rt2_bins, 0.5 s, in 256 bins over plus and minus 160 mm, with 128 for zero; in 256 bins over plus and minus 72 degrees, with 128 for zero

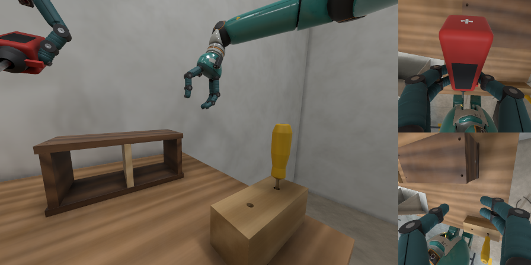R 531 -290 260, 2 42 -91, -2 -91 -42, 54, tips 0 -36 145, 12 35 147, -12 35 147. L 520 53 312, 2 1 -100, 0 -100 -1, 35, tips 0 25 145, 12 -27 146, -12 -27 146. Base. Camera 176 -52 215, 82 -56 -14, -56 -83 0

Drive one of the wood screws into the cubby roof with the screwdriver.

0 128 128 128 128 128 128 146 128 128 128 128 128 128 128 128 128 165 219 121 156 110 178 214 128 128 128 128 128 128 128 128 128 128 128 128
